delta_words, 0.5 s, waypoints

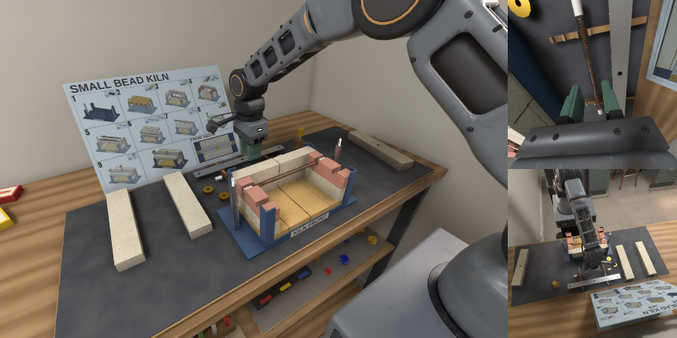R -14 330 561, 0 100 0, -52 0 85, 31. Base. Camera 410, -1 57 82, 100 1 0

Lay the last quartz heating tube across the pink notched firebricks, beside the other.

R down 46 away 1 tipaway 0 B500500500
